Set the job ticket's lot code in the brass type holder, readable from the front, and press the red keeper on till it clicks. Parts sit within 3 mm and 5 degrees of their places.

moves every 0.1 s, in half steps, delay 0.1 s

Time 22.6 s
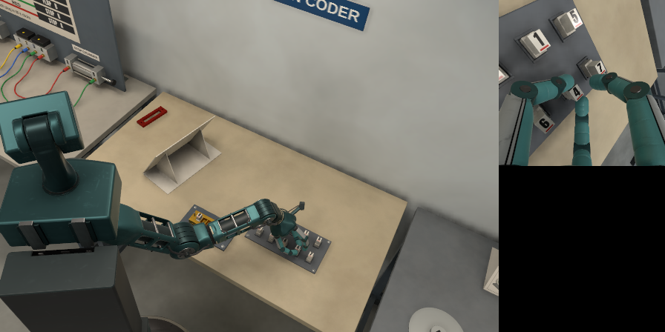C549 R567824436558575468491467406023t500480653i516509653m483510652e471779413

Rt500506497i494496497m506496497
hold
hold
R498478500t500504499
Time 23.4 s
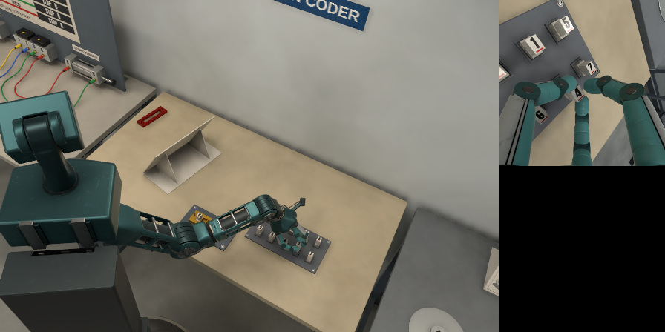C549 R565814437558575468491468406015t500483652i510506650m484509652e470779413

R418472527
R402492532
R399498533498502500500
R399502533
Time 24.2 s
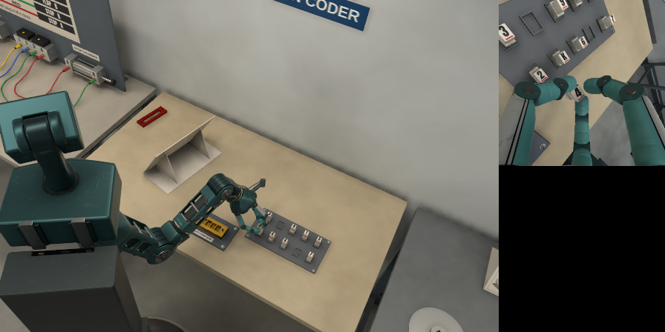C549 R530808448558575468491467406015t500483652i510506650m484509652e449791414

R400502532
R400500532500502502500
R400500532
R400500532
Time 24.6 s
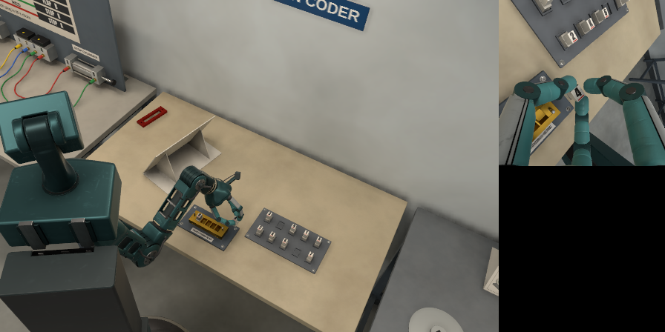C549 R509808455558575468490468406015t500483652i510506650m484509652e438794414

R402504532
R414516528
R431530522
R460540512
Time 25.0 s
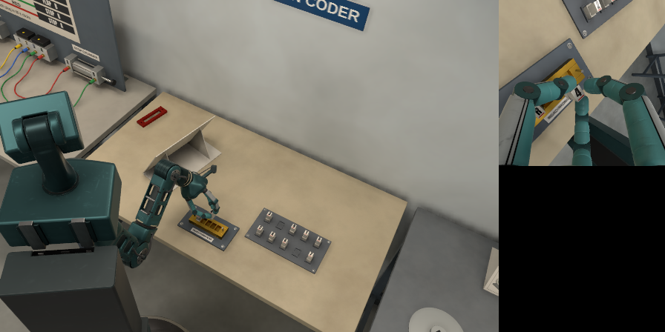C549 R489810461557575468489468406015t500483652i510506650m484509652e430796413

R485540505
R498526500
hold
R500502500
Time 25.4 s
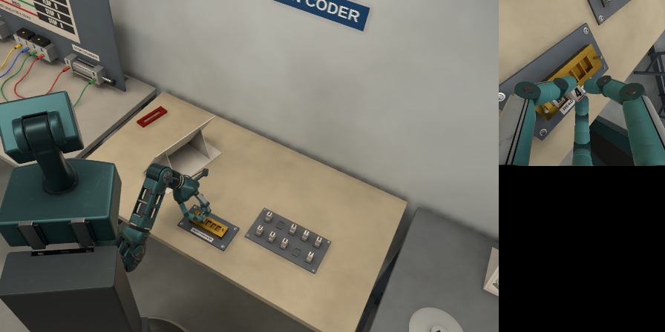C549 R484817463557575467489467406015t500483652i510506650m484509652e427797410

hold
hold
R500504502498498502500
R500508502
R500510502
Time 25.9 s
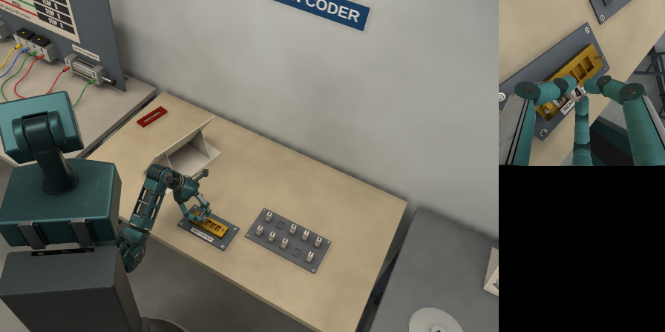C549 R484817463557576467490467406015t500483652i510506650m484509652e427797410

R500510500500498500500
R500508500
R500508498
hold
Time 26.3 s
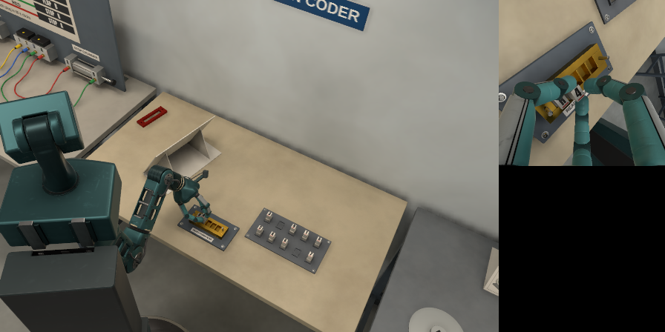C549 R484819463557576468491467406015t500483652i510506650m484509652e427797409

hold
hold
R500506500t500502499m503498499
R500514500t500501500m501500500
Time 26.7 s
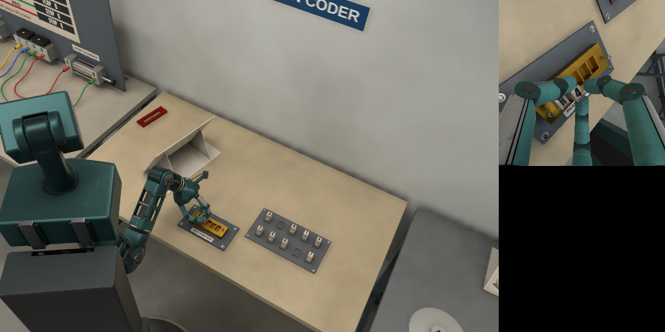C549 R484820463557576468491467406015t500483652i510506650m484509652e427797409

R500514500t500499500i501501500m499500500
R500510500t500498500i502501500m499501500
Rt500497499i503502500m498501499
R500494500i503502500m497501499
